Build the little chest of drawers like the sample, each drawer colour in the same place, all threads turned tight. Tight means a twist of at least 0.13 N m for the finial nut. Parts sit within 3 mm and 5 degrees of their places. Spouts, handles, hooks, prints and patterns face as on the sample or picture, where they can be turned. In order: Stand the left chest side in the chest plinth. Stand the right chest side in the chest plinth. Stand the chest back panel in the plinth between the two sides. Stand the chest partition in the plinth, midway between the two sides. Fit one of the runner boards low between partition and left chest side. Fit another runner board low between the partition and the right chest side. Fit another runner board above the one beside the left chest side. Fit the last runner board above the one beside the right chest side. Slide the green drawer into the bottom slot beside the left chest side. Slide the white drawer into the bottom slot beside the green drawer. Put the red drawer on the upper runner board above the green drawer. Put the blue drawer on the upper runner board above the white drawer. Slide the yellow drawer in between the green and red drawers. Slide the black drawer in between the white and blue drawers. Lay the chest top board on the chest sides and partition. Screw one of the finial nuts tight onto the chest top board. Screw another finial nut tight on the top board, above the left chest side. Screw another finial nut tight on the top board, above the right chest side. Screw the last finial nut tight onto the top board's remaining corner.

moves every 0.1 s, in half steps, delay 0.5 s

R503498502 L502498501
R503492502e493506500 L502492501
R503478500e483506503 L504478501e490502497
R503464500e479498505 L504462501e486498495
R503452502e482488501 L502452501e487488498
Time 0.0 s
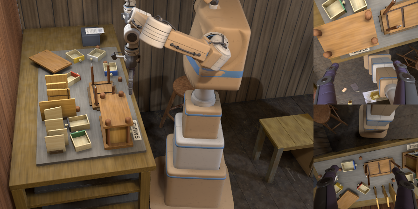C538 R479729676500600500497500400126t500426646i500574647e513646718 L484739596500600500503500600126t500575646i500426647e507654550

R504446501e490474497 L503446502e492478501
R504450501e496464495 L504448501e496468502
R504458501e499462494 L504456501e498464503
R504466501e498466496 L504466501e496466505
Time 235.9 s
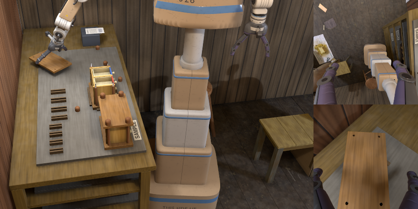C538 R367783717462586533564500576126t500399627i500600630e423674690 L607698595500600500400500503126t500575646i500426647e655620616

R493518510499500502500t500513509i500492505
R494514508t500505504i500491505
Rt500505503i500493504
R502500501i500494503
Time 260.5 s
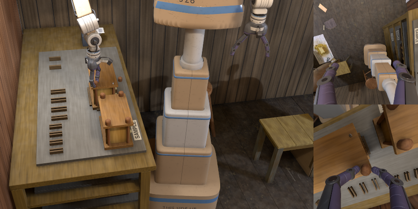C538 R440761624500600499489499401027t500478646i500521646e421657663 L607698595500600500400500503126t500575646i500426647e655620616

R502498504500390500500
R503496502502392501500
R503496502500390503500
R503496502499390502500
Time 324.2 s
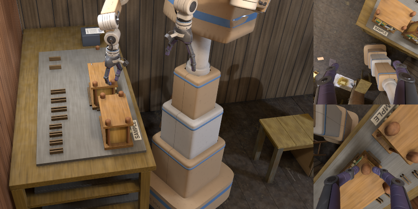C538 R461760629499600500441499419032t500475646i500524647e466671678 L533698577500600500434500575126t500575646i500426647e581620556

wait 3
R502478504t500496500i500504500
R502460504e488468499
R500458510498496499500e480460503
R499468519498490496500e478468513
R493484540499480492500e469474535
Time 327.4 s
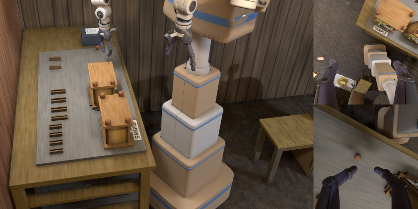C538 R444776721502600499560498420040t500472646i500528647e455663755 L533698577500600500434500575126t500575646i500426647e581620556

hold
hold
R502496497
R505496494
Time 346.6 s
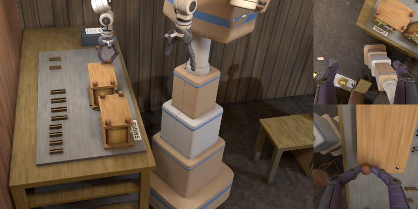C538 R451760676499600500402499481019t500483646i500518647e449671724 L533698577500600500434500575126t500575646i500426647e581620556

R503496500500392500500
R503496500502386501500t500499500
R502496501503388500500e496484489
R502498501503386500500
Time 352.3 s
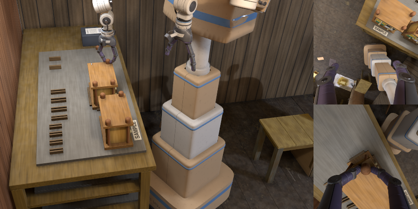C538 R451760675499600500588501452020t500481646i500518647e448666722 L533698577500600500434500575126t500575646i500426647e581620556

R503496500497614500500e500500497
R502498501499616502500
R503498500500618500500e501504496
R504498501498618499500
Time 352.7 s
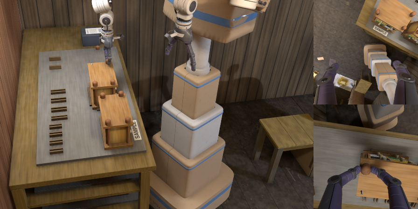C538 R451760675499600501520501402020t500482646i500518647e449668723 L533698577500600500434500575126t500575646i500426647e581620556

R504496501497608500500
R502496501499566502500
R502498501500526500500
hold
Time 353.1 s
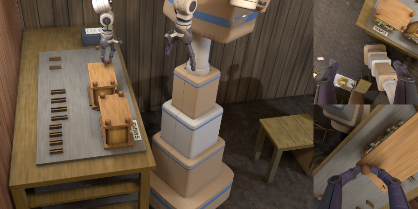C538 R450760675498600500439499421020t500481646i500518647e448668723 L533698577500600500434500575126t500575646i500426647e581620556

hold
R503496500499498502500t500504499i500495499
R503496500499494502500t500501500i500498500
R504498501500482500500t500499500i500501500
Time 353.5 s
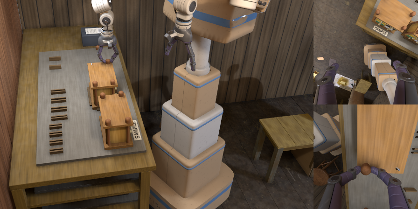C538 R451760675499600500402499482020t500482646i500518647e449670724 L533698577500600500434500575126t500575646i500426647e581620556

R503498500500464500500t500497500i500503500
R503496500502432501500t500495500i500505500
R503496502502404501500e496484489
R503498502503392500500t500498500
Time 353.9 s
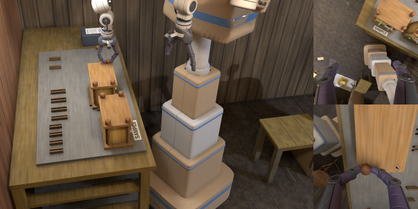C538 R451760675499600500401499483020t500482646i500518647e449670724 L533698577500600500434500575126t500575646i500426647e581620556

R502496501503390500500i500501499
R503496500501392498500i500500499
R504496501500388500500
R503496502502390501500e496482489
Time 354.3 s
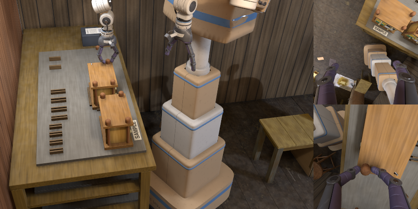C538 R451760675498600500411498455026t500478647i500521647e449670724 L533698577500600500434500575126t500575646i500426647e581620556

R502496501502390501500
R503496500503388500500
R503498500503390500500
R503498500502390501500
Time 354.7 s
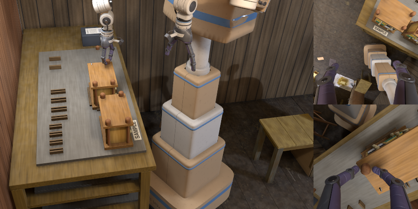C538 R451760675499600500472500404030t500476647i500523647e448666722 L533698577500600500434500575126t500575646i500426647e581620556

R503496502500390500500
R503496502503388500500e497480488
R502496501503388500500
R503496500502390501500
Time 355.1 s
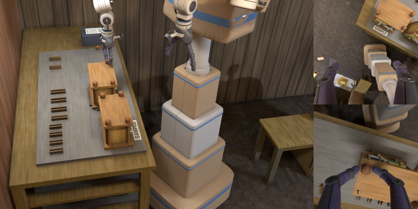C538 R451760675499600500552501414030t500476647i500523646e447663721 L533698577500600500434500575126t500575646i500426647e581620556

R503496500500390500500
R503498500501390498500
R502496501502390501500e499480482
R503496502502390501500
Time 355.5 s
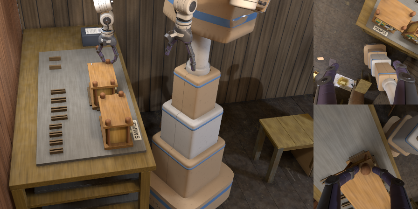C538 R451760675499600500598501481030t500476647i500523646e447660720 L533698577500600500434500575126t500575646i500426647e581620556

R502496501502388501500
R503496500500390500500e500498493
R504496501501390498500
R503498502503392500500e501506498
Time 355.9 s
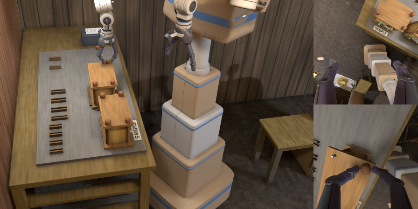C538 R451760675499600500580501560030t500476647i500523646e446657718 L533698577500600500434500575126t500575646i500426647e581620556

R502498501502398501500
R502498501500436500500
R503496500500478500500
hold
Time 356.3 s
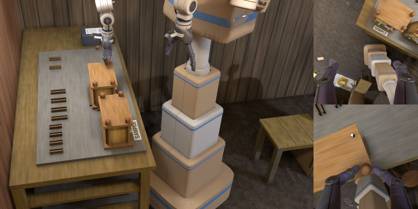C538 R451760675499600500509500600030t500476647i500523646e446654716 L533698577500600500434500575126t500575646i500426647e581620556

hold
Rt500506499i500495500
R503498502500502500500
R502498504500504500500t500506500
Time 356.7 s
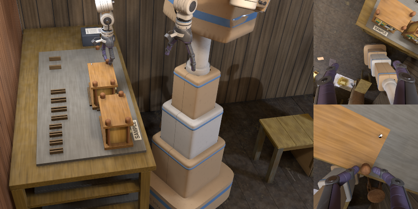C538 R451760675499600500444499583030t500476647i500523646e446654716 L533698577500600500434500575126t500575646i500426647e581619556

R502496501500514500500t500505500i500495500
R502496501499554502500t500501500i500499500
R502498501499594502500t500504498i500494498
R502498501497612500500
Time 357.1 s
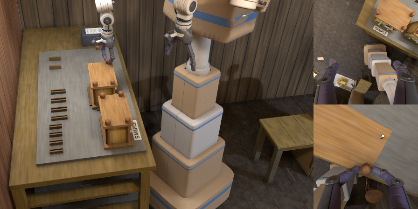C538 R451760675499600500443499582026t500479646i500521646e446654716 L533698577500600500434500575126t500575646i500426647e581619556

R503498502497616500500t500506498i500492498
R503496502498614499500
R502496501500614500500
R503498500499616502500i500494498e502512501
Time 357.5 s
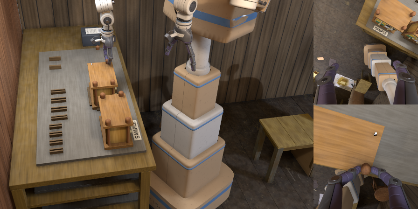C538 R451760675499600500468499595021t500481647i500519647e446655716 L533698577500600500434500575126t500575646i500426647e581619556

R504498501499616502500
R503496502498614499500
R502498501498616499500
R502498501499616502500
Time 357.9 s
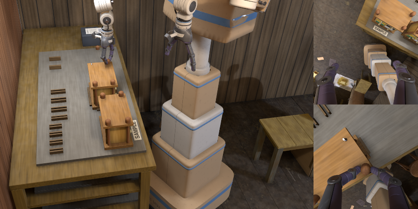C538 R451760675499600500551501586020t500481646i500518647e446659719 L533698577500600500434500575126t500575646i500426647e581619556

R503496500499618502500e503510500
R503496500497614500500
R503496500497608500500
R504498501500568500500
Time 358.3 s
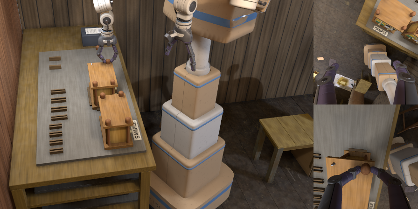C538 R451760675499600500599501517020t500481646i500518647e447662721 L533698577500600500434500575126t500575646i500426647e581620556

R503498500500526500500
hold
hold
R503496500500506500500t500507497i500489496
